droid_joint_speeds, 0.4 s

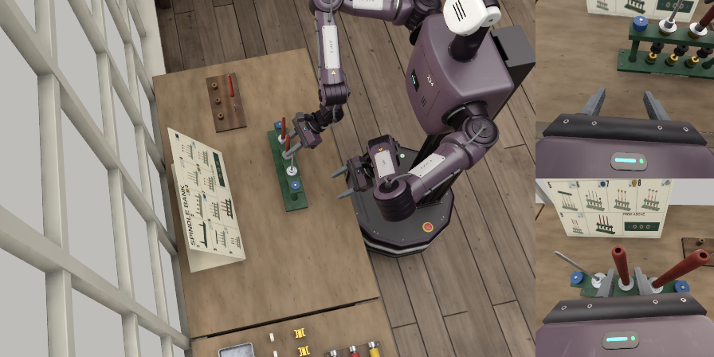R joints 99 18 -114 108 -57 -42 -16, 548 -1 180, 70 12 -70, 16 -99 0, 33. L joints 94 28 -134 131 -60 -69 9, 400 139 95, 71 -1 -70, 0 -100 0, 69. Torso joints 769. Base. Camera 745 768 1744, -6 -39 -92, -98 21 -2

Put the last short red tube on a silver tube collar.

[0.01, 0.02, 0.03, 0.12, -0.11, -0.05, 0.12, 0.70, 0.00, 0.00, 0.00, 0.00, 0.00, 0.00, 0.00, 0.37, 0.000, 0.000, 0.000, 0.000]
